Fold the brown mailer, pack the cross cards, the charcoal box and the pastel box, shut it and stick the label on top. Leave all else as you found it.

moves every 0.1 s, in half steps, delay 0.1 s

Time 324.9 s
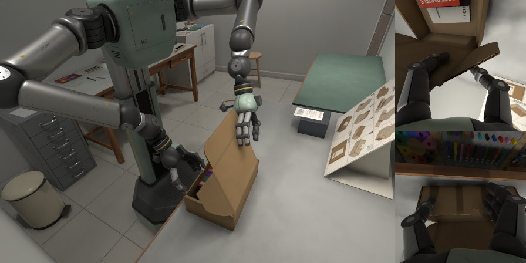C535 R483638378551584482534500594098t500441645i523557647m500557647r477558646e383540367 L536609391512584447561536570087t500529645i523472647m500424643r477425643e548521497

L497500506499490506500r500495498
L495500507499482512500m500496499r500495498
L493498511496480514500r500495498
L490492513497480512500r500496499
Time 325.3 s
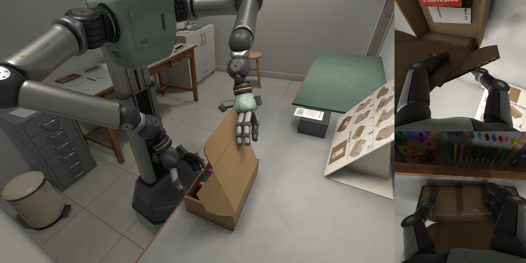C535 R483638378551584482534500594098t500441645i523557647m500557647r477558646e383540367 L535609392512584447554539574097t500529645i523472647m500414639r477419641e549522497

L492482517499488508500m500498500r500496499
L494472517r500496499
L494468517m500497499r500496498
L494470515m500496498r500495498
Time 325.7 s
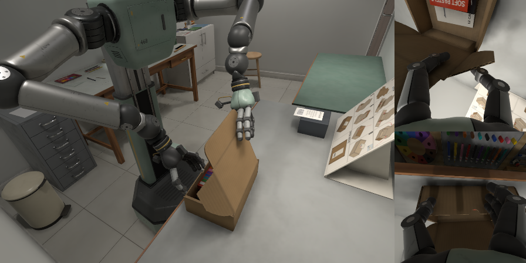C535 R483638378551584482534500594098t500441645i523557647m500557647r477558646e383540367 L534606394511584447545543578100t500529645i523472647m500412639r477413639e550521500

L497480512m500496498r500495497
Lm500496498r500495497
hold
hold
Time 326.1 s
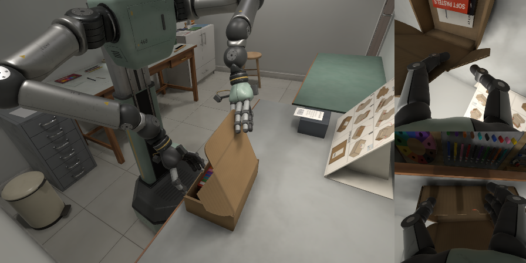C535 R483638378551584482534500594098t500441645i523557647m500557647r477558646e383540367 L533602396511584447545543578105t500529645i523472647m500406636r477406636e551519501

R487484511t500505500i500497500m500497500r500496500
R474466517502500500500t500506500i500495500m500495500r500494500
R478452516514496498500i500495500
R488442513529494495500t500502500i500499500m500499500r500498500
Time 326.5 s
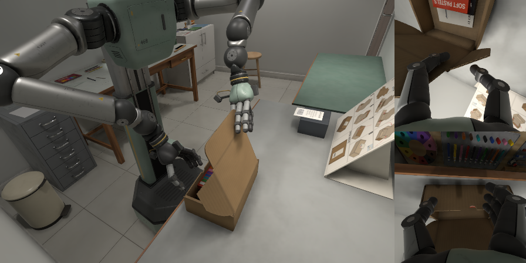C535 R480634380551584484534498594091t500445645i523554647m500554647r477554646e379538368 L533602396511584447545543578105t500529645i523472647m500406636r477406635e551519501

R497436510535492496500t500510501i500495501m500495501r500495501 L500498502
R503440508534490498500t500499500i500499500m500498500r500499500
R519448508534490498500t500501500i500498500r500498500
R535460510533492496500t500507500i500495500m500495500r500495500
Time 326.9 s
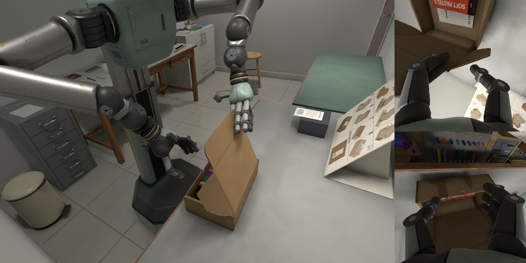C535 R480621383554584508528474592084t500449645i523551647m500551647r477551647e371533370 L533602396511584447545543578105t500529645i523472647m500406636r477406635e551519501

R557478509527494497500t500499500i500501500m500501500r500501500
R572496508520494498500
R579502509518496498500e581510481
R578506509516496498500e582512485
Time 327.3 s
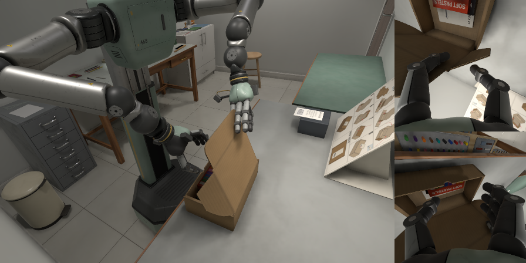C535 R493618384555580526523456587084t500449646i523551647m500551647r477551647e380533367 L533602396511584447545543578105t500529645i523472647m500406636r477405635e551519501

R574508506516496498500e578516491
R570514504514496498500e577520495 Le497494494
R555528496508498497500e569522498
R539540492
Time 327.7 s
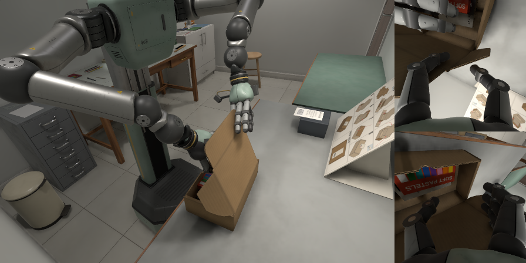C535 R508621385555575537520446582086t500447645i523552647m500551647r477551647e397536365 L533602396511584447545543578105t500529645i523472647m500406636r477405635e551519501

R527548491
R519546492
R511542495
R504538500
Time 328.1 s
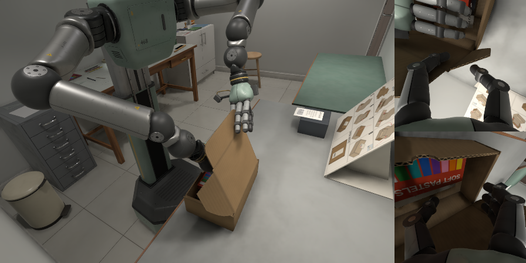C535 R514631383555575537519445581086t500447645i523552647m500551647r477551647e406541365 L533602396511584447545543578105t500529645i523472647m500406636r477405635e551518501

R500530502
R498522502
R500510502
hold
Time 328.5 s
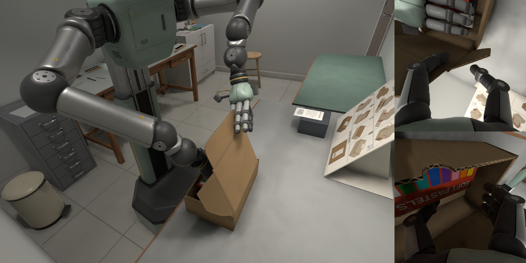C535 R514637382555575537519446582084t500449645i523552647m500551647r477551647e408545366 L533602396511584447545543578105t500529645i523472647m500406636r477405635e551518501

Rt500497500
Rt500496499
R500504504
R508504501t500495499
R515504496
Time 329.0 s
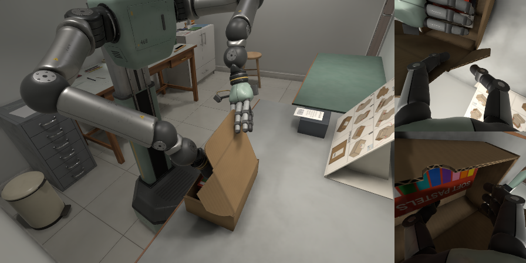C535 R514637382555575536520446582084t500450645i523552647m500551647r477551647e408545366 L533602396511584447545543578105t500529645i523472647m500406636r477405635e551518501

R519502492t500494500
R521502492t500493500
R521502492t500492500
R519504492
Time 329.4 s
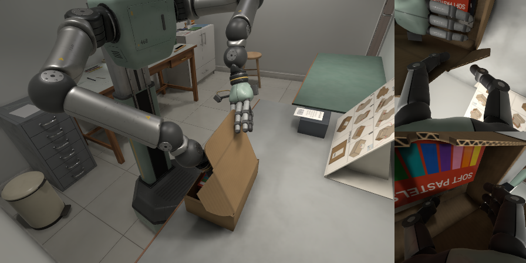C535 R519637380555575536520446582084t500449645i523552647m500551647r477551647e412545367 L533602396511584447545543578105t500529645i523472647m500406636r477405635e551518501

R511504495t500494500
Rt500501500
R498494504500500500500t500503500
hold
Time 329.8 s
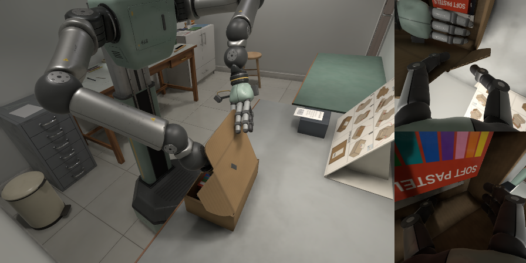C535 R521638379555575537519446582089t500444645i523552647m500551647r477551647e415546367 L533602396511584447545543578105t500529645i523472647m500406636r477405635e551518501

R500494502t500500501i500502500m500502500r500503500 L500498502
R494478499t500496500i500506500m500506500r500506500 L508496497503500506500
R488462499498500502500t500492500i500509500m500509500r500509500 L517492494508500515500
R486464496491504509500t500490500i500511500m500511500r500511500 L521490492510500519500
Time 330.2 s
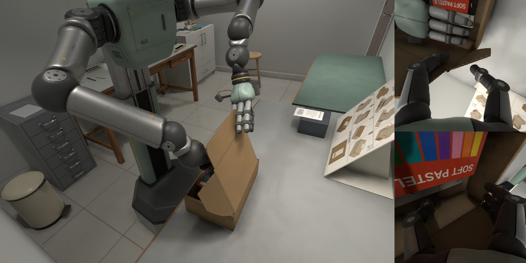C535 R520635379555575537520446582093t500443645i523555647m500555647r477555647e414545367 L534602395509585449544543579105t500529645i523472647m500406636r477405635e551518501

R486478498484506518500t500488500i500511500m500511500r500511500 L519490492510500519500
R486486498479508524500t500490501i500510500m500511500r500511500 L521494492510498519500
R486492498477510526500t500489500i500508500m500508500r500510500e534468500 L523494491510500519500
R488494497477510526500i500507500m500506500e542468503 L521496490510500517500
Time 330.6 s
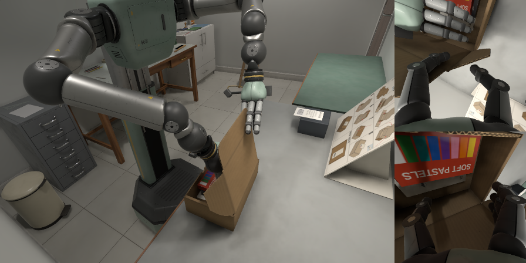C535 R516631377546586524530460586121t500431645i523569647m500569647r477570647e414539366 L538601393496589455537543583105t500529645i523472647m500406636r477405635e550518499

R486494496477510526500 L519496492508500515500
R486492496477508528500 L511496495505500511500
R486492496477508528500
R486494496475510527500i500499500 L500498504
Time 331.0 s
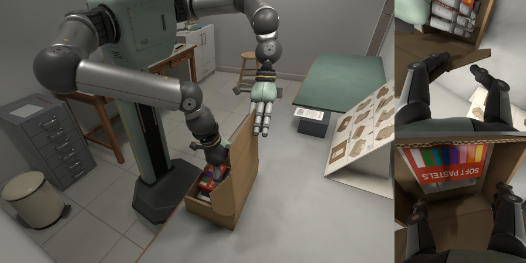C535 R513630375529595506542482589126t500425645i523575647m500574647r477574647e422533366 L541600391487591460533542585105t500529645i523472647m500406636r477405635e547519494

R486496498477510526500
R492496499484506516500
hold
hold
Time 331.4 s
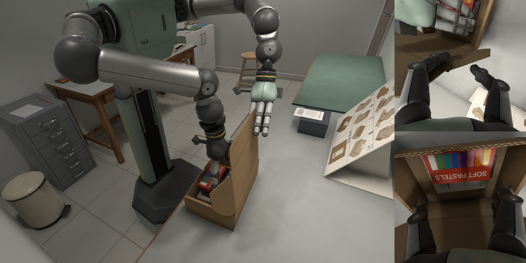C535 R511630374515598491548500588126t500424645i523573647m500574647r477574647e432530369 L542600391487591460533542585105t500529645i523472647m500406636r477405635e547519494

hold
hold
Rt500493497i500507497m500507497r500507497
Rt500487492i500515492m500515492r500515492
Rt500488493i500515493
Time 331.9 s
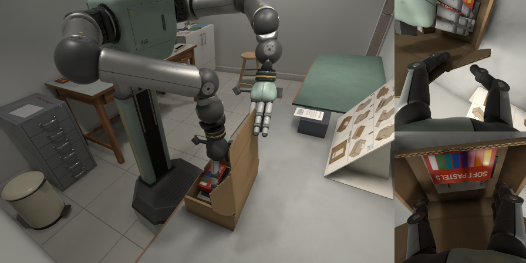C535 R511630374515598491548500588126t500423644i523575646m500575647r477575646e433530370 L541600391487591460533542585105t500529645i523472647m500406636r477405635e547519494

Ri500511494m500511494r500510494
Rr500505497
hold
hold
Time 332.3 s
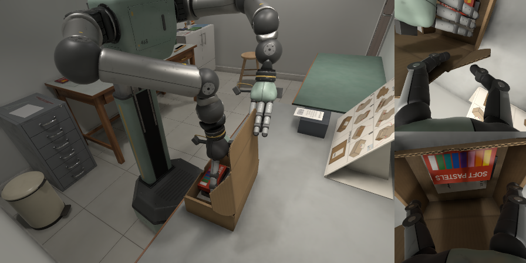C535 R511630374515598491548500588126t500411638i523590639m500591638r477590639e433530370 L541600391487591460533542585105t500529645i523472647m500406636r477405635e547519494

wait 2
R508516497
R517536492
R517544490
R511538493
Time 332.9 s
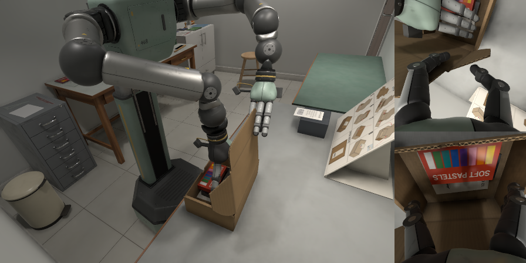C535 R513634373515598491548500588126t500411637i523591638m500591638r477590638e435532371 L541600391487591460533542585105t500529645i523472647m500406636r477405635e547519494

R504536498
R502532502
R500532502
R500528502e509514507
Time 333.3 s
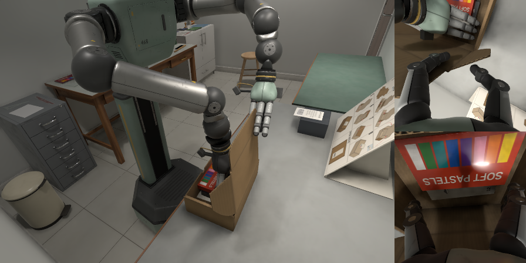C535 R514642372515599492548500588126t500411637i523591638m500591638r477590638e438537372 L541600391487591460533542585105t500529645i523472647m500406636r477405635e547519494

R498518502e507506505
hold
Ri500499500
Ri500498501
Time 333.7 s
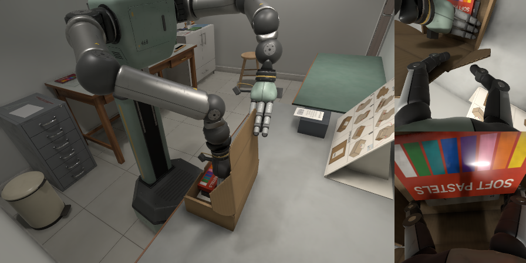C535 R514646371515598492548500588126t500411637i523591638m500591638r477590638e439538373 L541600391487591460533542585105t500529645i523472647m500406636r477405635e547519494

Rt500508505i500499500m500495503
Rt500513506m500489506
Ri500500501
Rt500508503m500492504
Rm500492504
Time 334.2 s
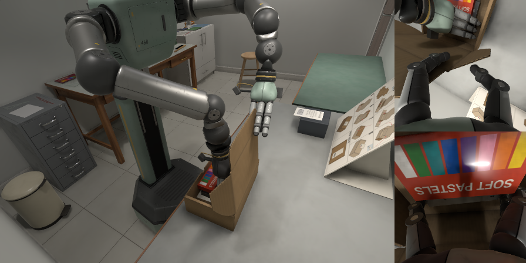C535 R514646371515598492548500588126t500421642i523591638m500583643r477590638e439539373 L541600391487591460533542585105t500529645i523472647m500406636r477405635e547519494

Ri500496502m500491504
Ri500500499
Ri500503497
Ri500502498m500493503
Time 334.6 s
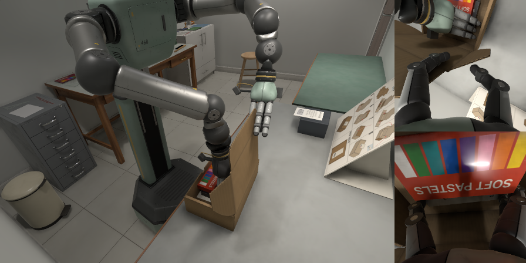C535 R514646372515598492548500588126t500421642i523591638m500582643r477590638e439538373 L541600391487591460533542585105t500529645i523472647m500406636r477405635e547519494

Ri500499500
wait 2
R506498499
R513498493
R517498492
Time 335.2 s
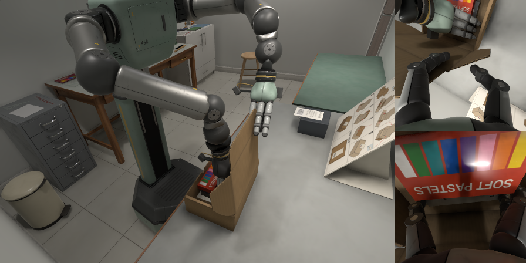C535 R515646371515598492548500588126t500421642i523591637m500582643r477590638e440539374 L541600391487591460533542585105t500529645i523472647m500406636r477405635e547519494

R519498492
R517498494
R515496496
R508496497
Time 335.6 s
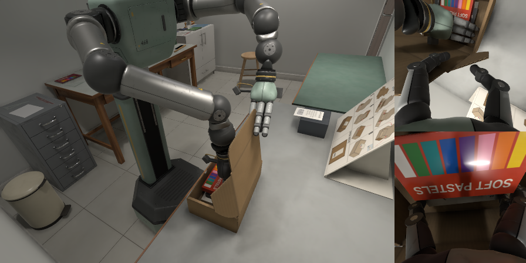C535 R518646369515598492548500588126t500421642i523591637m500582643r477590638e442539375 L541600391487591460533542585105t500529645i523472647m500406636r477405635e547519494

hold
hold
R500498502t500495497i500500501m500506497
Rt500491494m500513492
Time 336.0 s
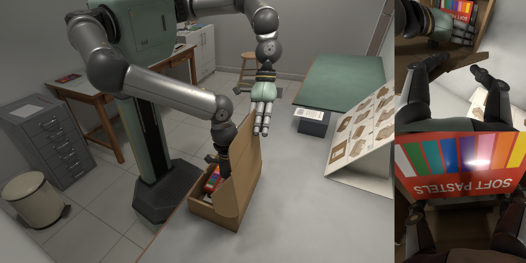C535 R520646369515598491548500588126t500421642i523591637m500582643r477590638e443539375 L541600391487591460533542585105t500529645i523472647m500406636r477405635e547519494

Rt500489492i500499501m500514491
Rt500493496m500508494
Rt500497499m500501500
Rm500497502
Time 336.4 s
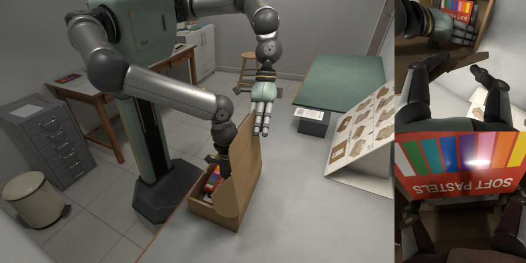C535 R520646369515598491548500588126t500411636i523590638m500595635r477590638e444539376 L541600391487591460533542585105t500529645i523472647m500406636r477405635e547519494

Rm500496503
hold
Rt500500501
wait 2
R498482504
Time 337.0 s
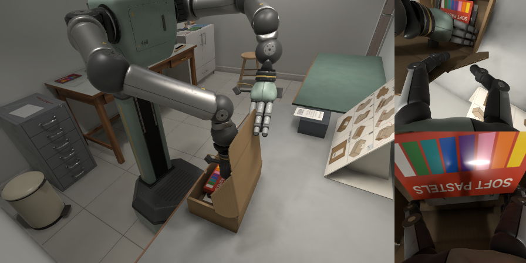C535 R520646369515598491548500588126t500411637i523590638m500591638r477590638e443539375 L541600391487591460533542585105t500529645i523472647m500406636r477405635e547519494

R494466503
R494460503
R491460505
R489454509
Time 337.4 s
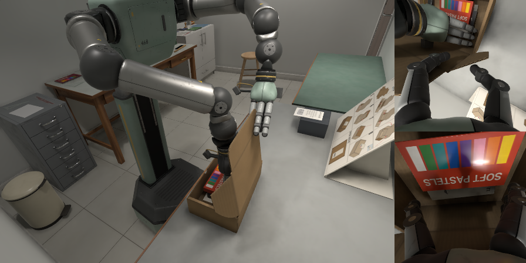C535 R519640369515598491548500588126t500411638i523590638m500591638r477590638e442536374 L541600391487591460533542585105t500529645i523472647m500406636r477405635e547519494

R485448510
R485442512
R483448512
R489466509e494478497
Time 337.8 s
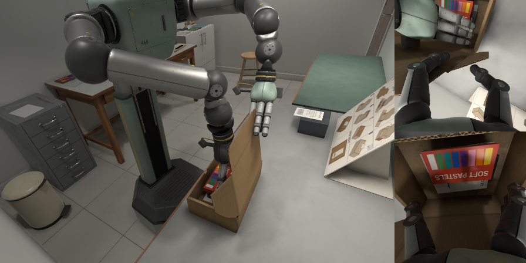C535 R516629371516598491548500588126t500411638i523590638m500591638r477590638e437531371 L541600391487591460533542585105t500529645i523472647m500406636r477405635e547519494

hold
hold
hold
R477470489498488498500t500515507i500482508m500482508r500482508
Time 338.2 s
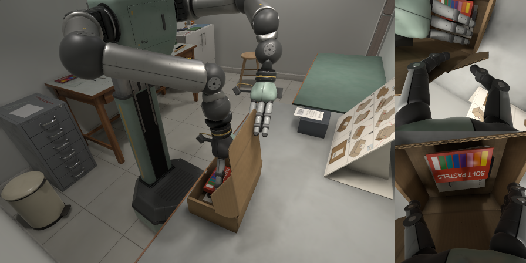C535 R515626371515598491548500588126t500411638i523590638m500591638r477590638e436528371 L541601391487591460533542585105t500529645i523472647m500406636r477405635e547519494

R452440476494476497500t500519507i500478508m500478508r500479508
R441426469494470497500t500520506i500478507m500478507r500479507
R443430471494470497500t500515502i500485502m500485502r500485502
R448432466494468497500t500511501i500488501m500488501r500487501
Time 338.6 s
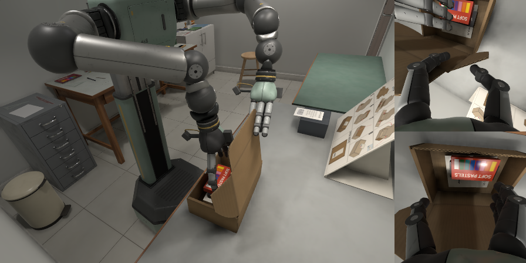C535 R505615366519598491532502595121t500430644i523568646m500568646r477569646e425522367 L541600391487591460533542585105t500529645i523472647m500406636r477405635e547519494

R456436465494468497500t500507500i500489500m500489500r500488500
R468442462492466497500t500505500i500489500m500489500r500489500
R476450463492464497500i500489500m500489500r500489500
R480454462492464497500t500504500i500489500m500489500r500489500
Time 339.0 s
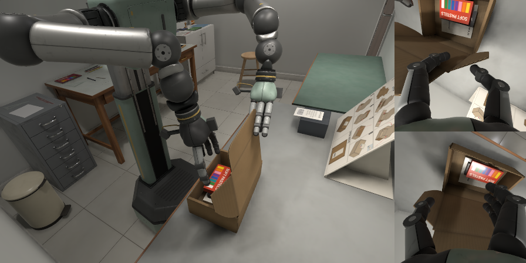C535 R497602358524597491508507599098t500438645i523554647m500554647r477554647e410516365 L541600391487591460533542585105t500529645i523472647m500406636r477405635e547519494

R483454458491462495500t500507500i500488500m500488500r500489500e468476502
R485456456491462495500t500510500i500488500m500488500r500488500e473478503
R487456456492462497500t500511500i500488500m500488500r500488500e484486502
R495466455492462497500t500512500i500488500m500489500r500488500
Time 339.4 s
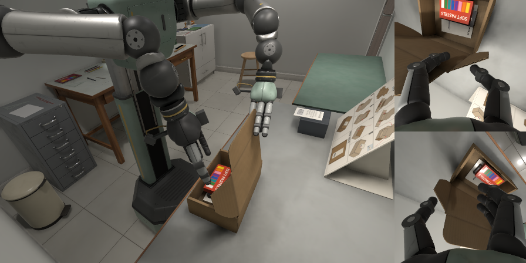C535 R494593348529595493480513597077t500445645i523540647m500540647r477540647e401512365 L541600391487591460533542585105t500529645i523472647m500406636r477405635e547519494

R507480453492462497500t500511500i500488500m500489500r500488500
R522494448492462497500t500511500i500488500m500488500r500488500
R530504449491466495500t500510500i500490500m500489500r500493500
R522506468494478497500t500510500i500495500m500495500r500495500
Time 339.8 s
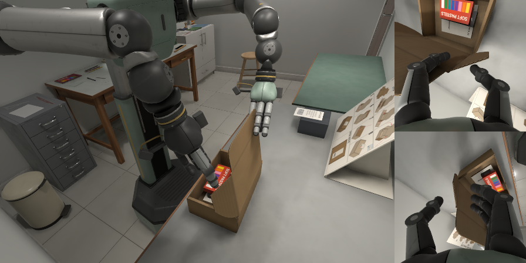C535 R496590337533594497454518587051t500457645i523526647m500527647r477526647e403510365 L541600391487591460533542585105t500529645i523472647m500406636r477405635e547519494

R505500493t500511500i500497500m500496500r500496500
Rt500512500
Rt500513500
Rt500504498i500497499m500497499r500497499
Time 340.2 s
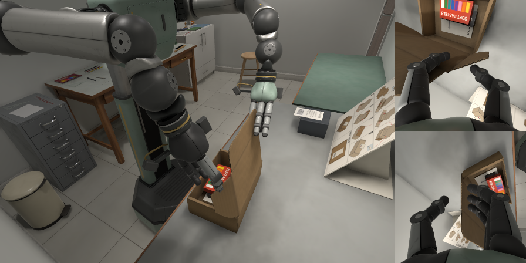C535 R498590334533594498448520583034t500469646i523522647m500522647r477522647e406510365 L541600391487591460533542585105t500529645i523472647m500406636r477405635e547519494

Rt500510496i500494498m500494498r500494498
R504510502t500503500i500497500m500497500r500497500
R510530501t500503501
R516542502t500502502i500500501
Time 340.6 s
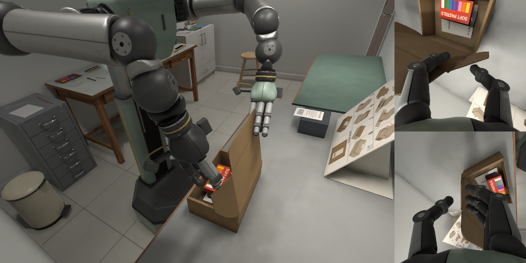C535 R499592334533594498449520583023t500477644i523518646m500518646r477518646e406511365 L541600391487591460533542585105t500529645i523472647m500406636r477405635e547519494

R518546502t500503500
R516546502t500504498i500498499m500497499r500497499
R514546502500502500500t500501500i500499500m500499500r500499500
R512534501t500502500m500499500r500499500
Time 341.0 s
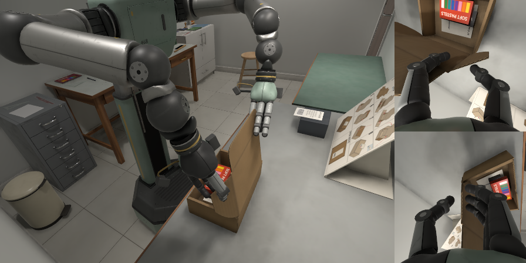C535 R502603334533594498449520583019t500480644i523517646m500517646r477517646e411515365 L541600391487591460533542585105t500529645i523472647m500406636r477405635e547519494

R506514503t500506498i500498499m500498499r500498499
Rt500510497i500495499m500495499r500495499
Rt500499501i500501501m500501501r500501501
Rm500503501r500503501
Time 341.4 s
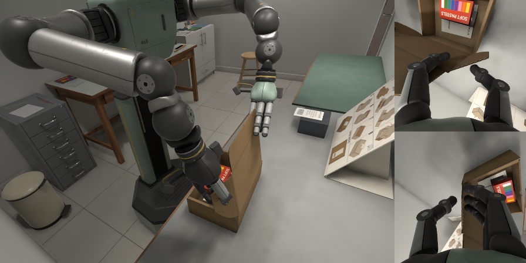C535 R504606333533594498449520584011t500486643i523515645m500514646r477514646e413518365 L541600391487591460533542585105t500529645i523472647m500406636r477405635e547519494

R500498504i500503501
Rt500499501i500498500m500498500r500498500
Rt500504500i500495500m500495500r500495500
hold
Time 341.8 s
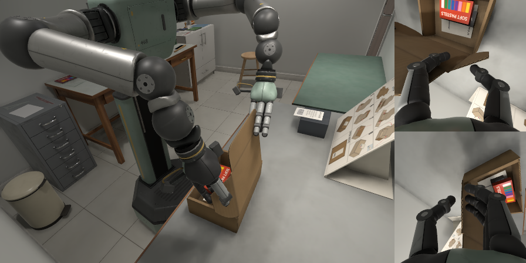C535 R504606333533594498449520584017t500482645i523516647m500516647r477516647e413518365 L541600391487591460533542585105t500529645i523472647m500406636r477405635e547519494

Rt500505500i500495500m500495500r500495500
Rt500504500i500494500m500495500r500495500
Rt500504500i500494500m500495500r500495500
Rt500504500i500494500m500494500r500495500
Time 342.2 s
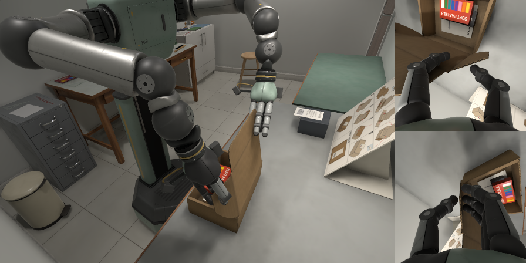C535 R504606334533594498449520584006t500487645i523511647m500510647r477510647e413518365 L541600391487591460533542585105t500529645i523472647m500406636r477405635e547519494

Rt500504501i500494500m500494500r500494500
Rt500504500r500500499 L500496504
Rt500505498i500497498m500497498r500497498 L499486508
Rt500514492i500493496m500492496r500492496 L501474512
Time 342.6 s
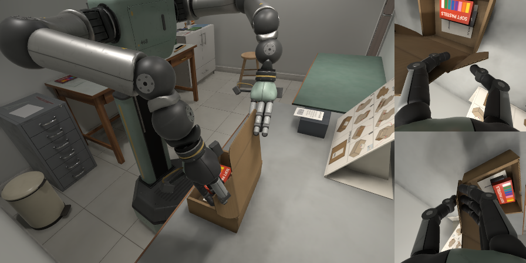C535 R504606334533594498449520584000t500489646i523506648m500507648r477508647e413518365 L541600392487591460533542585105t500529645i523472647m500406636r477405635e547519494

Rt500522486i500488493m500487493r500486494 L502468514
Rt500524486i500487494m500486493r500485494 L504468521
Ri500487494m500486493 L511468531
Rr500486494 L517470542
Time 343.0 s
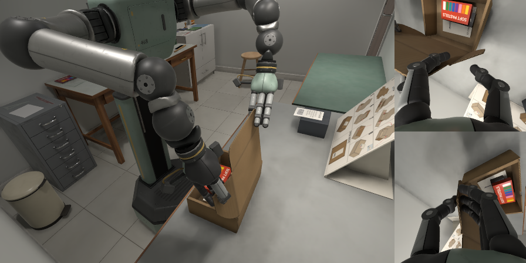C535 R504606334533594498449520584000t500491644i523505646m500506647r477507646e413518365 L542594395488591460533542585105t500529645i523472647m500406636r477405635e548516497

L520474551
R500496504498500500500 L522478553e519486542
L522478551e517486542
L521478549e514488538
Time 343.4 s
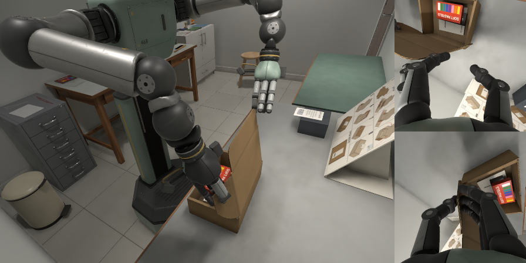C535 R504606334533594498449520584000t500491644i523505646m500506646r477507646e413518365 L547589405488591460533542584105t500529645i523472647m500406636r477405635e553513507

L513486532e508496521
Le502498504
hold
hold
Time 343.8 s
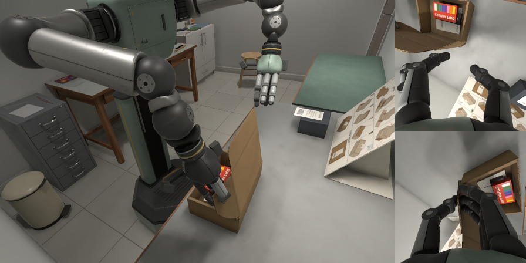C535 R504606334533594498449520584000t500491644i523505646m500506646r477507646e413518365 L549586410487591460533542584105t500529645i523472647m500406636r477405635e556511513

L496496516503512492500t500499500i500502500m500522511r500522511
L493494527504526482500t500495500i500505500m500526511r500526511
L490492531504530478500i500505500m500525508r500525509
L490492531506530479500t500495500i500505500m500516502r500517503
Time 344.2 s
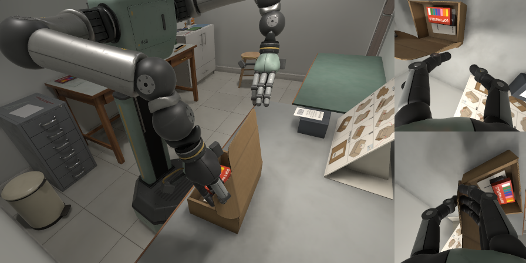C535 R504606334533594498449520584000t500491644i523505646m500506646r477507646e413518365 L548586413490592463547537580083t500527645i523475647m500426646r477426645e555509514

L489494527506532479500m500512500r500513501
L488496519507532477500m500511500r500512500
L487500511507532477500m500511500r500511500
L482502500506530479500m500511500r500511500
